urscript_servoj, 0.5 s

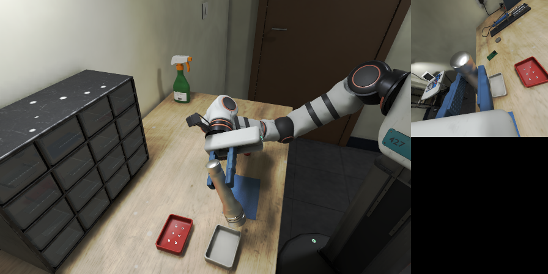R joints 34 27 78 -93 73 -35, 564 -128 170, 52 80 -28, 70 -60 -39, 29. Torso joints 746. Camera 721 165 534, -34 -73 -59, -90 43 0
servoj([0.5880, 0.4674, 1.3678, -1.6246, 1.2730, -0.6091])
rq_move(178)
set_torso([0.746])

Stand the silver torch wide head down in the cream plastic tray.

servoj([0.6692, 0.3585, 1.2806, -1.7524, 1.3723, -0.9530])
rq_move(255)
